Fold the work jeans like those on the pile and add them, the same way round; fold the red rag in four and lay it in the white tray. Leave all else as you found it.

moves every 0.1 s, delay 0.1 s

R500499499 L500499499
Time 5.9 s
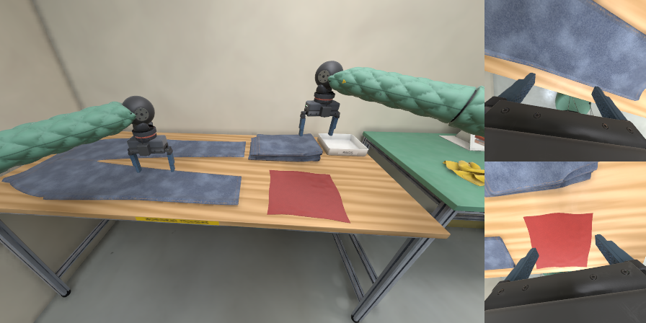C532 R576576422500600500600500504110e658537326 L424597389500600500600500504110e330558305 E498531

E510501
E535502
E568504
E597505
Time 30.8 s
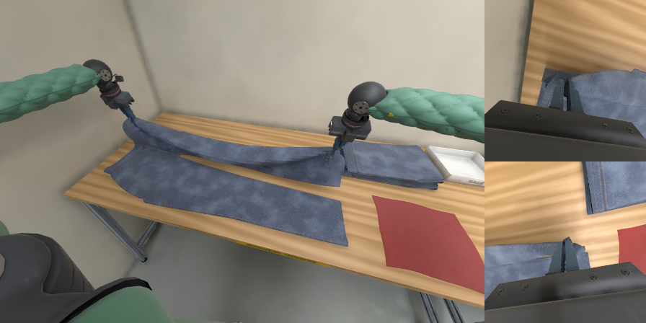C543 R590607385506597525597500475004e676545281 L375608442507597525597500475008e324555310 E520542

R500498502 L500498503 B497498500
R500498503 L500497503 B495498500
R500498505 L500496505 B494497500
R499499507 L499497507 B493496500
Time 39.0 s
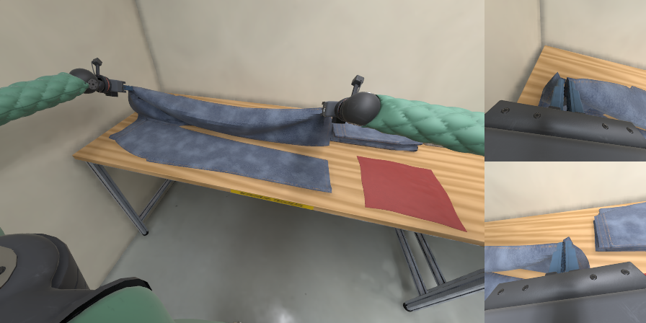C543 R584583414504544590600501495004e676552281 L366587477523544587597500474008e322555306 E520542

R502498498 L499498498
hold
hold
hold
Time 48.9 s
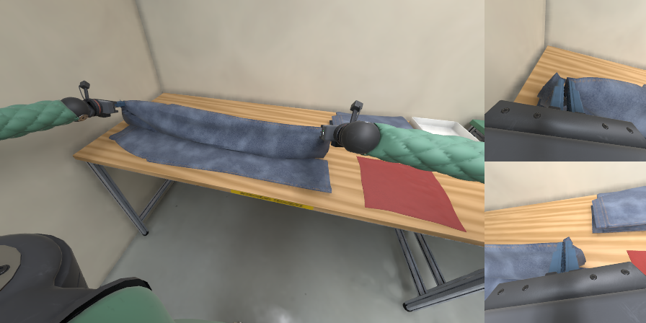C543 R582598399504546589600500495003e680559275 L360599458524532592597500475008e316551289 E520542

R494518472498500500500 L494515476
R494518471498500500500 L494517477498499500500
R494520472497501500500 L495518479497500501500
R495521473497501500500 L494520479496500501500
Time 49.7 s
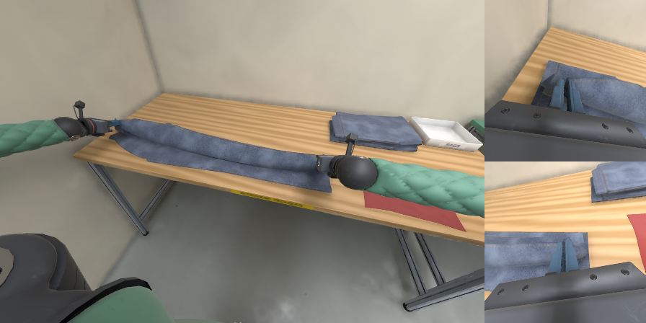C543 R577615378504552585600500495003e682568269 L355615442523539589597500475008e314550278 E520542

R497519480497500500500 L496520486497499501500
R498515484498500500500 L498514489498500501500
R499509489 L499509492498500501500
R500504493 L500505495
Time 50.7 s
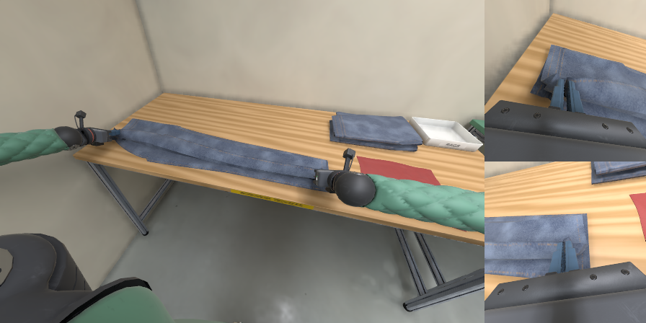C543 R575623371504556583600500495004e683572267 L354623437522544587597500475008e313551275 E520542

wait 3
R500500497499501499500 L501499498
R499501495498501499500 L501500496499500500500
R498503494498500500500 L501502495498500500500
R498504493498500500500 L502503494498500501500
R498505493498500500500 L503502494498500501500
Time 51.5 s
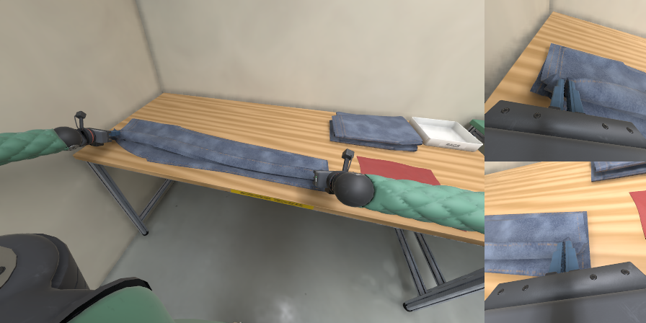C543 R574624370504557582600500495003e683572267 L354624436522545586597500475008e313549275 E520542

R498504493497500500500 L502502494498500500500
R498503494 L502502495498500500500
R498502495498500500518 L501502496498500501517
R499501496 L501500497
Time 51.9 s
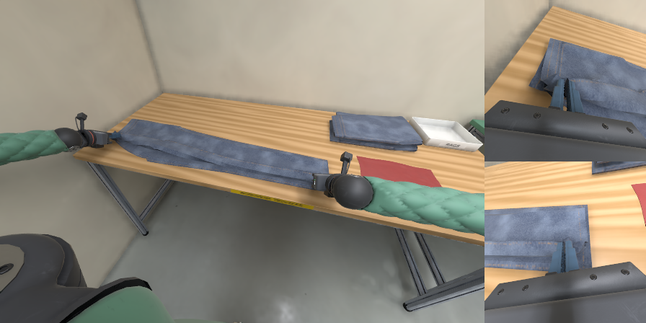C543 R573626367504560580600500495003e683573268 L354626435522548585597500475007e314548275 E520542

R500499496499500500530 L501499497500500500534
R500499496 L500498497500500500500
R500498496500500500514 L499498497499500500522
R501499496 L499498497
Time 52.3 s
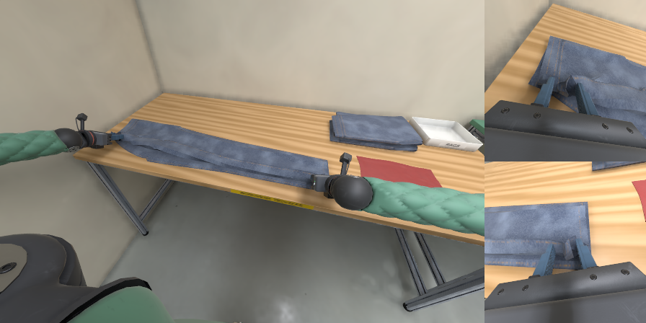C543 R573627366504561579600500495040e682573268 L354626434522549585597500475041e314547275 E520542

R501499496499500500500 L500498496
hold
R500497496499500500500 L499498496499500500500
R499493491498501500500 L498496491498500501500
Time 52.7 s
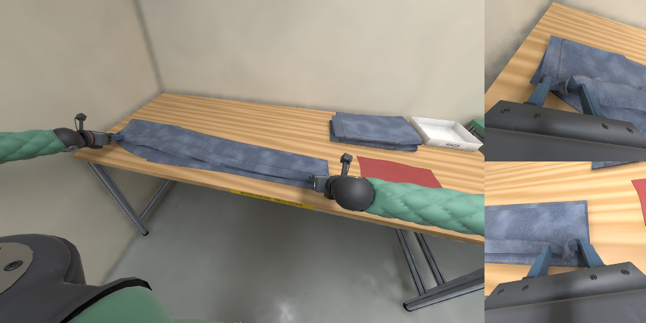C543 R573627365504562578600500495054e683572268 L354626433522550584597500475055e314545275 E520542

R498487485495501500500 L498491484497500501500
R496480480492501501500 L498485477496500501500e503471495
R495474477489502501500 L498482472494500502500e504464491
R497472481488503501500 L499479474493500502500e506461493
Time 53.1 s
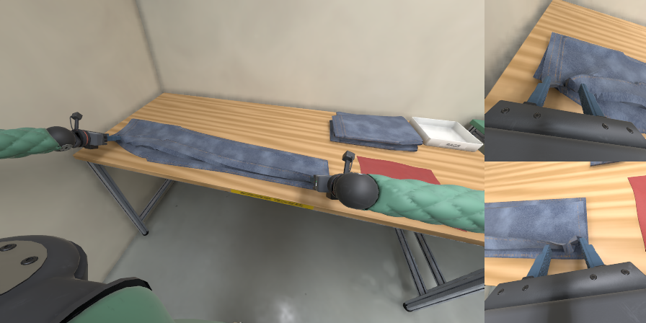C543 R572623360505567574600500494054e683569268 L353624427521553582597500475055e314536272 E520542

R499470488487504501500 L499477478492500502500e506466493
R501470495486504501500 L502474484491500502500e506472496
R502470498486504502500 L505472487489501503500e504481495
R504470499486504502500 L508470490488501503500e503487498
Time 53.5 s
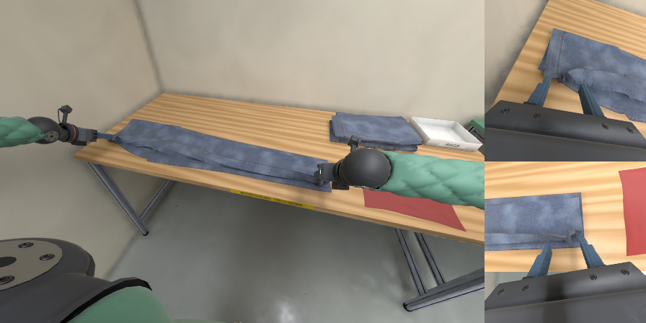C543 R571611355507579561599500489054e682558271 L352615419519563576597500475055e316522268 E520542

R506472500486504502500 L510468491489500503500e502493499
R506477501489503501500 L509472493491500502500e501496501
R505482502492503501500 L508478495493500502500
R503490501 L505487497496500501500
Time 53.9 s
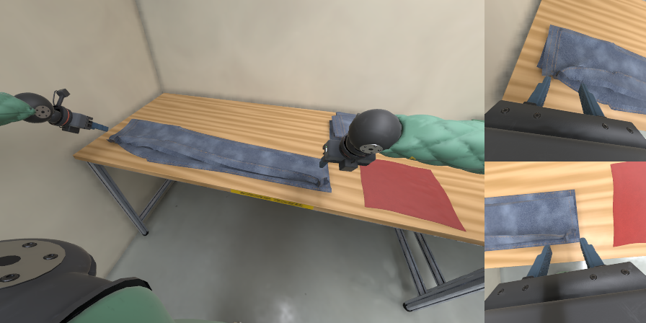C543 R573601355508589545599500484054e681548273 L355604416517574565597500475055e318517265 E520542

R501495501498501500500
hold
L500498499
hold
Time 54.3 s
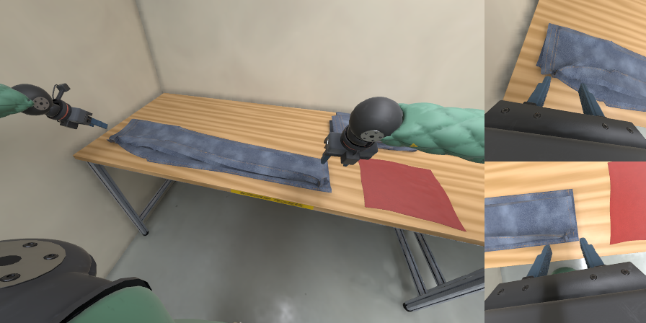C543 R573598356508591541598499482054e680547274 L356601415516577562597500475055e318516265 E520542

hold
R501499498 L501497498
R502499498 L501496498
hold
R501499499
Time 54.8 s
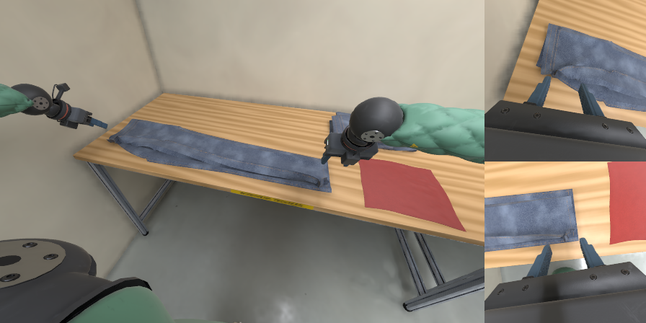C543 R574598356508591541598499482054e680547274 L356601415516577562597500475055e318516265 E520542

hold
hold
R494499504499500501508 L507499501498500501508
R486500510498500501516e486497523 L516500503495500501516
R476502519496501501500 L527503508492500502500
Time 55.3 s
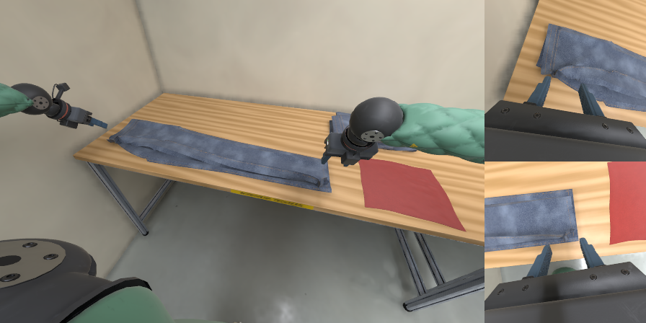C543 R573598357508591541598499482054e680547275 L357600415516577562597500475055e318516265 E520542

R468504525494501501507 L534505512489500503508
R461507530493502502500 L541508514487500504500
R459509531493502502508 L544511514485500504508
R458512530492502503500 L546513513485500504500
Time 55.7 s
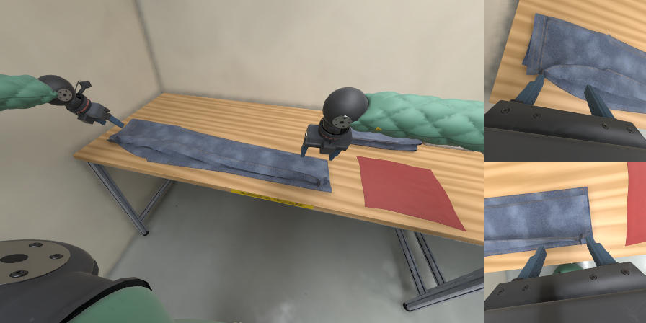C543 R561600366507594533598499480077e669546291 L370603420513586550597500475079e318522278 E520542

R458514529492502503508 L546514512485500504508
R460517527492502502500e458512543 L544515512485500504500
R462518525493502502508 L542516511485500504507
R464519524493502502500 L541519511487500504500
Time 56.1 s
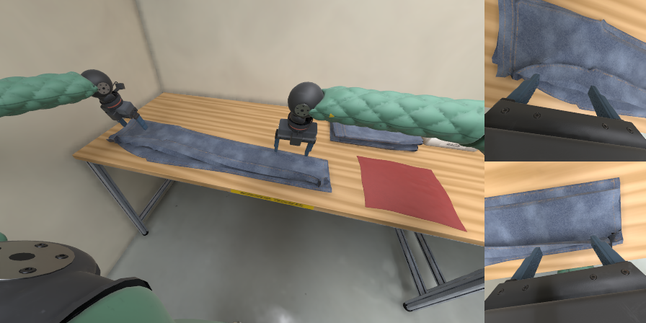C543 R544607379505598521597500477093e653550309 L388610425508595530597500475095e320544299 E520542

R465522522493502502500 L541521511489500503503
R466525521493501502500 L540524511490500503500
R468530519493500503500 L537526510491500503500
R472534516493500503500 L534529508491500503500
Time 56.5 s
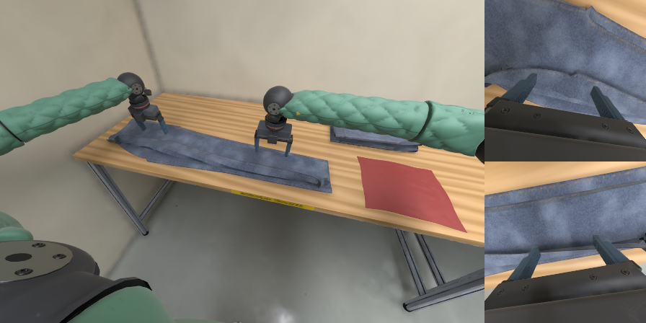C543 R529617388503599510597500475101e638556321 L405620430504599513597500475105e330571319 E520542

R476533513494500502503 L530526507492500502500
R482526509496500501500 L522520505495500502500e524526525
R488517505498500501500e480514510 L514513502497500501500
R495507502e488507506 L507505500
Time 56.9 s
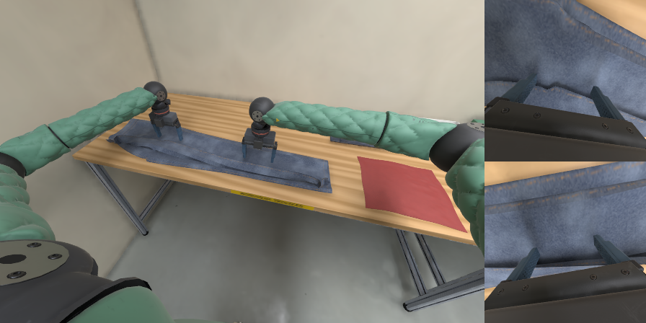C543 R518630394500600501597500475104e626565328 L417631433500600501597500475105e341585330 E520542

R498500500
hold
hold
hold
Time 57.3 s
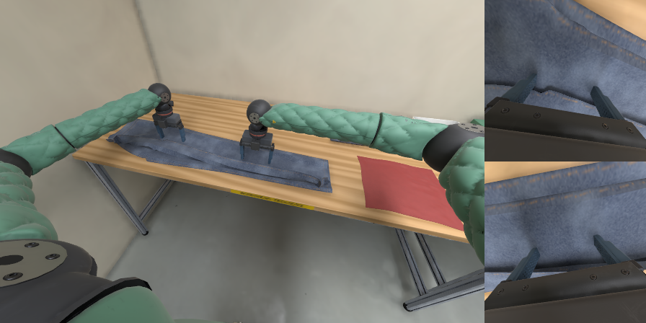C543 R517632395500600500597500475104e625566329 L419632433500600500597500475105e343586332 E520542

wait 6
R500498499
hold
hold
R501498499
hold
R501499497 L500498496
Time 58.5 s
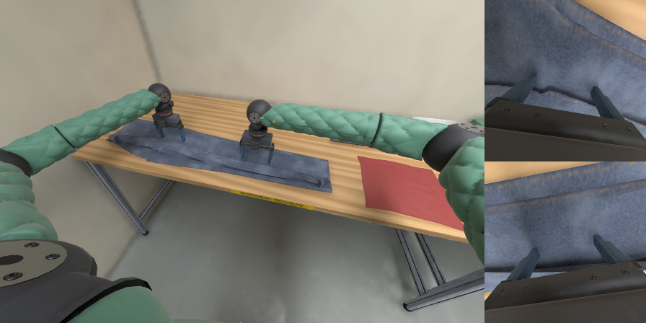C543 R517632395500600500597500475104e625566329 L419632433500600500597500475105e343586332 E520542

R500499494 L499498493
R499499490 L497498488
R498499488 L496498484
R498499486 L496496482
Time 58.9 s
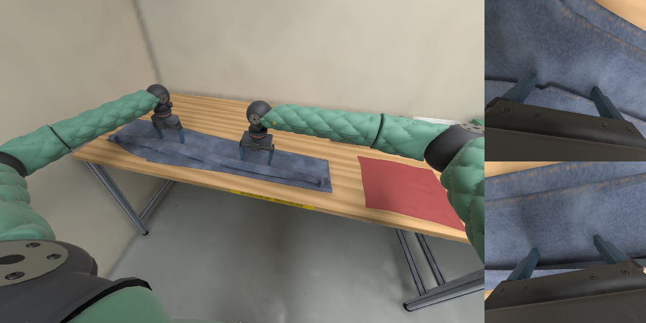C543 R516632392500600500597500475104e626566328 L418632429500600500597500475105e340584329 E520542

R498499485 L496493481
R498497485 L495491481
R497496486 L495490481
R497495486 L496489482
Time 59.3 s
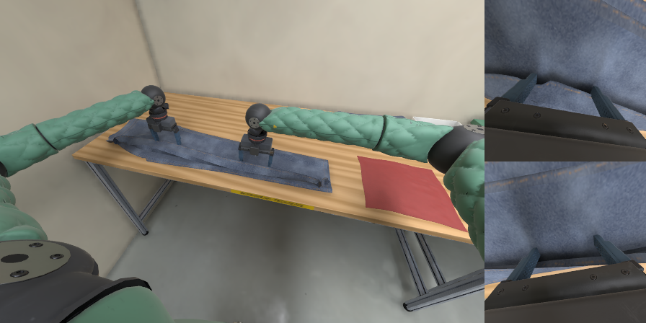C543 R515632388500600500597500475104e627566328 L416630423500600500597500475105e336580326 E520542

R497494486 L496488482
R498493486 L496489482
R498493487 L496491482
R498495487 L497493483
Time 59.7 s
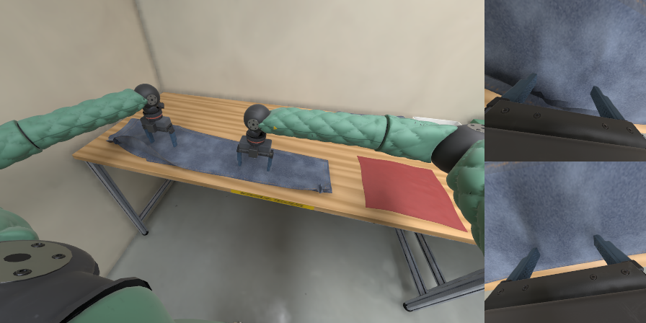C543 R514630382500600500597500475104e628565327 L414627416500600500597500475105e332574321 E520542

R497496488 L496495483
R498497490 L497497486
R499497493 L498497490
R500498496 L500497495
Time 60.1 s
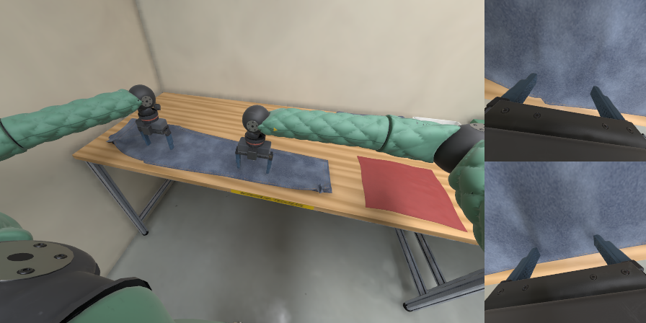C543 R513629378500600500597500475104e629565327 L412626411500600500597500475105e328568316 E520542

hold
hold
R504495497 L505496498500501500497
R509491496 L511493497500501501495
R516487495500500500500 L518489497
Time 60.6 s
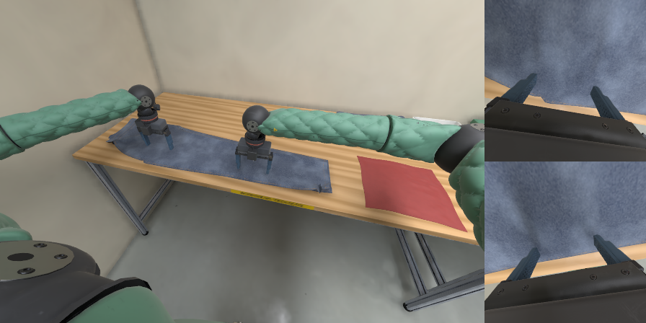C543 R513629378500600500597500475104e629564327 L413625410500600500597500474105e328568316 E520542

R520484494 L523486496500500500500
R525479492 L530483495
R528476491 L535481494500500500496
R535473490 L541480494
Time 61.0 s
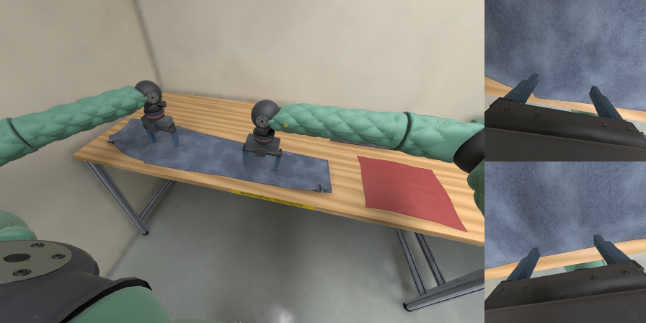C543 R521623376500600500597500475104e636561323 L422620409500600500597500474100e332573321 E520542

R540472489 L547479493500500500497
R544473488499500500500 L551481491
R547476489 L554485491e536524537
R549480489 L556491490e535514537
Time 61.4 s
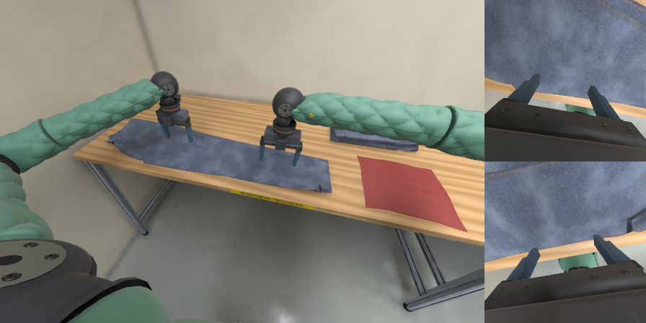C543 R536612372500600500597500475104e649556313 L440613406500600500597500474093e341583332 E520542

R550484490 L556495490500500500496e536507537
R550487490 L555497490e536503536
R550487491 L556498489500500500497e536500535
R552488490 L558498488e539495536
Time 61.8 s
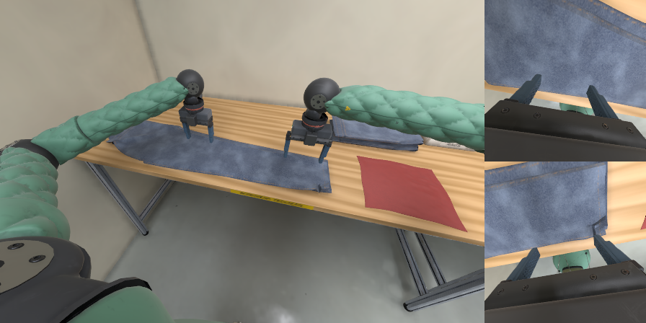C543 R556606368499600500597500475104e662552299 L462611403499600500597501474089e354587346 E520542

R552488490 L558499487e542496535
R553489490 L558498487e543495534
R552489491 L558499487500500499496e545497532
R552490491 L558498487e545491531
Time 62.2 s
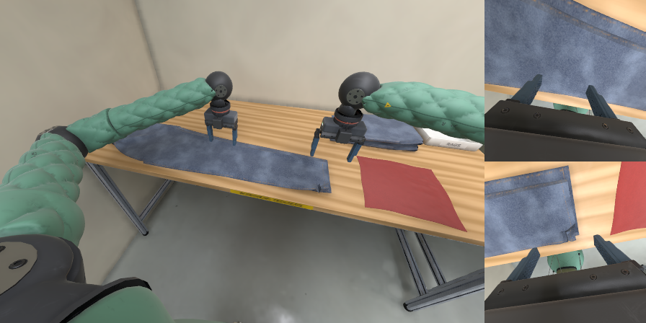C543 R577601364500600500597500475104e674551283 L486611398499600500597501474086e369584360 E520542

R554489491 L559499486500500499497e550494530
R555491490 L558498486e553497528
R555491490 L557499485e553493526
R554492491500500499500 L556498486e553490524
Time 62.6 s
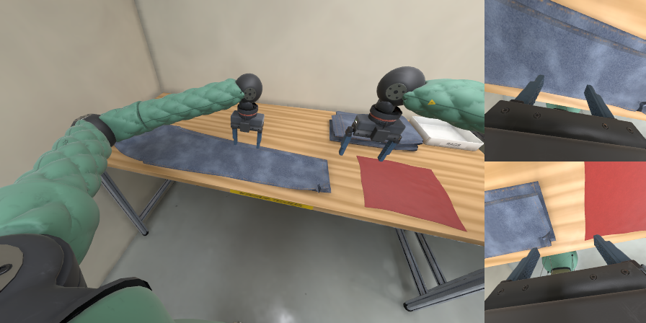C543 R599598361499600499597500475104e683550267 L509611393499600500597501474079e388581372 E520542

R555492491e512498468 L556498486500500500496
R554493491 L555498486
R555493491 L555499487
R555494490 L554502487500500499500
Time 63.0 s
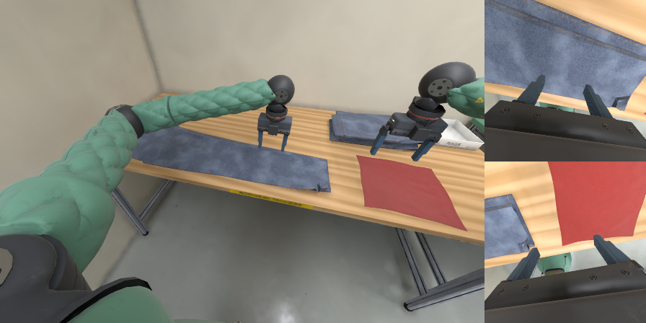C543 R624594357500600499597500475104e689549247 L535610387499600500597501474075e415579382 E520542

R557494490 L553507487
R554495491e506501476 L550512487e551510505
R550496492e504500481 L545516488e547508503
R545496493e503502485 L540518489
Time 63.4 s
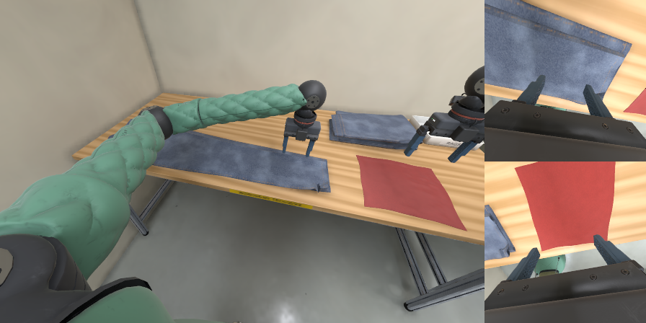C543 R644593354500600499597500475104e691550237 L554614383499600499597501474075e430581385 E520542

R541497493e502504489 L535518490
R533497495e501500493 L529515492
R527498495e501501494 L524513492
R520497496 L517509495
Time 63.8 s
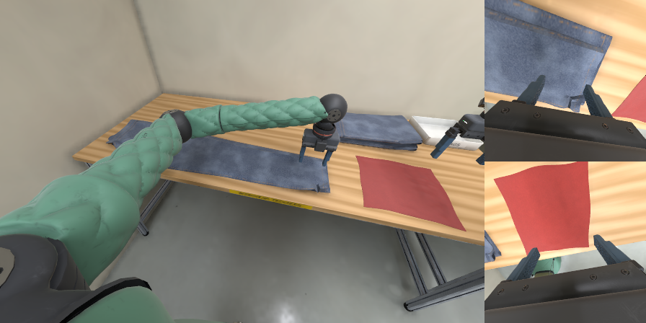C543 R661593352500600499597500475104e692550230 L569622379499600499597501474075e445585385 E520542

R514497497 L512505496
R507498499
hold
L499498500
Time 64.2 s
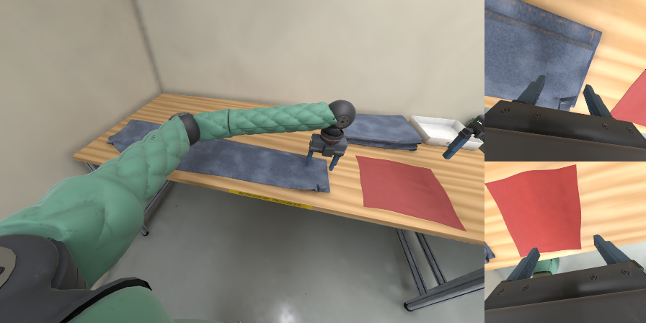C543 R668593351500600499597500475104e693550227 L575625377499600499597501474075e450586384 E520542

R498498499
hold
hold
R498498500 L498499499
R497498500 L497499500
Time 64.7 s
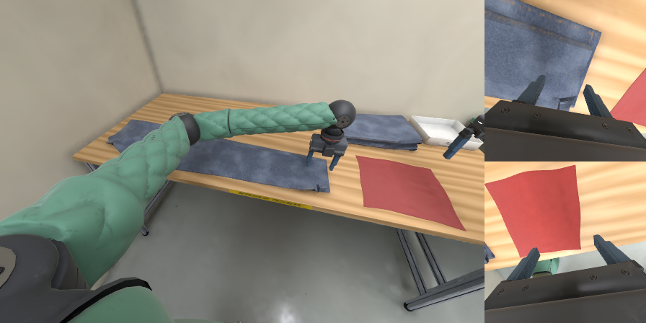C543 R668593351500600499597500475104e693550227 L575625377499600500597500474075e450586384 E520542

L497499500
hold
hold
hold
Le503495501
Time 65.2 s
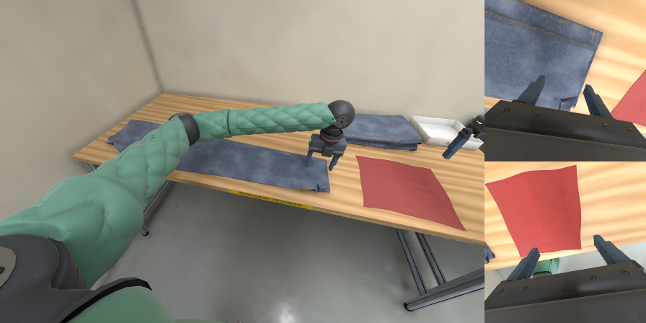C543 R668593351500600499597500475104e693550227 L575625377499600500597500474075e450587384 E520542

Le502481504
Le502470506
Le503465506
Le504465505
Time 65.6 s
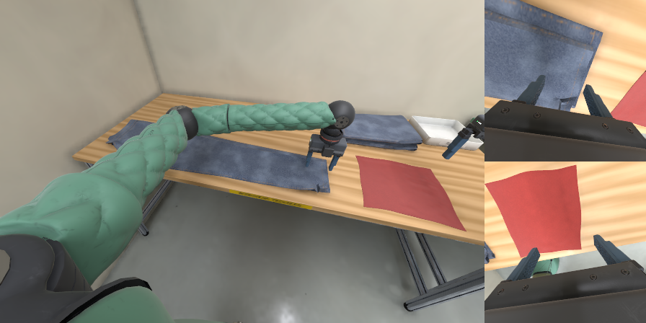C543 R668593351500600499597500475104e693550227 L575625377499600500597501474075e449579386 E520542

Le505464504
Le504464503
Le505464502
Le507466501
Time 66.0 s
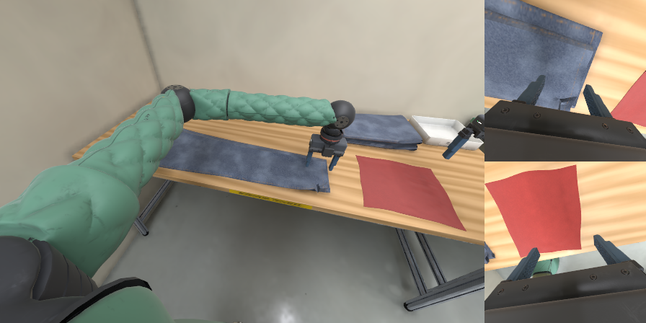C543 R668593351500600499597500475104e693550227 L575625377499600500597501474075e449563388 E520542

Le509467499
Re498499508 Le510464499
Le512466497
Le511466497
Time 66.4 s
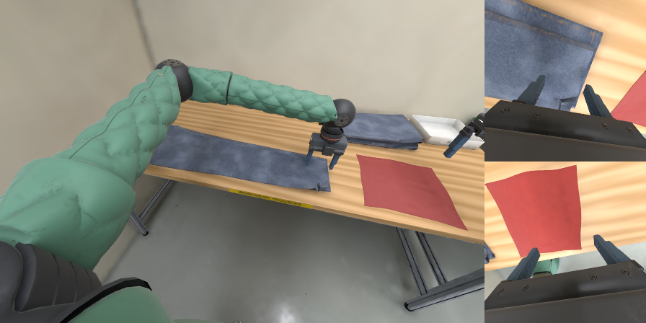C543 R668592351500600499597500475104e693550227 L574624377499600500597501474075e450546388 E520542

Le512471496
hold
hold
hold
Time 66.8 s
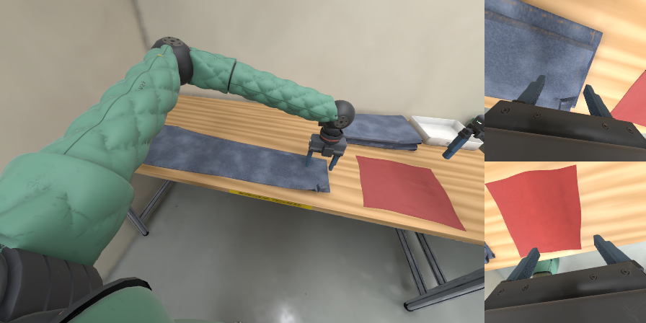C543 R668593351500600499597500475104e693550227 L575625377499600500597500474075e453534386 E520542

L499501500
L499504499
L499507499501500501500
L500509499e511506500
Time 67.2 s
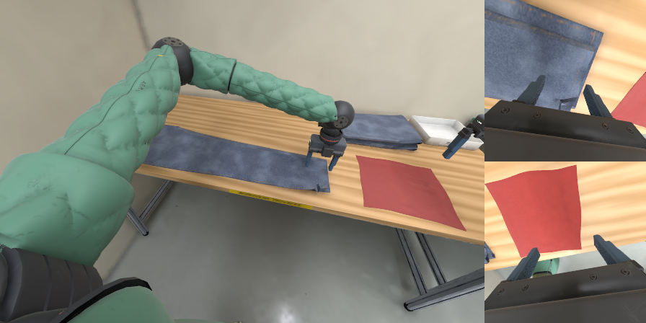C543 R668593351500600499597500475104e693550227 L575626377499600499597500474075e453535386 E520542

L500510498
L500511498500500501500
L499511499
L499511499501500501500
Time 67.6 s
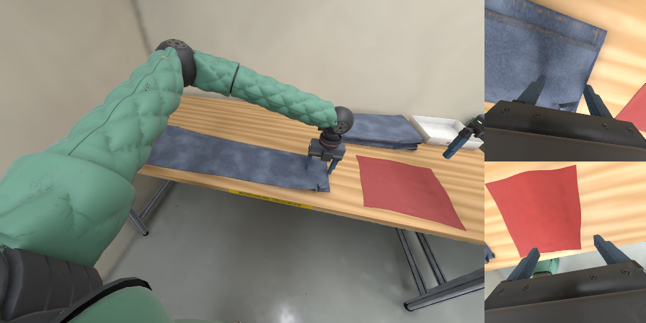C543 R668593351500600499597500475104e693550227 L575630377498600500597502474075e455536386 E520542

L499508499501500501500
L499506499
hold
hold
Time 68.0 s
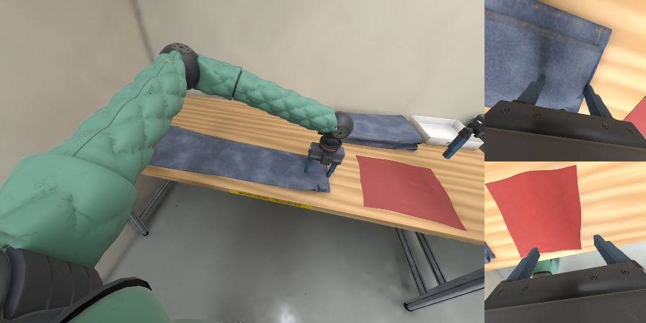C543 R668593351500600499597500475104e693550227 L575634377497600501597504474075e457538386 E520542

hold
hold
L499502499500500501494
L498502500
L496502500
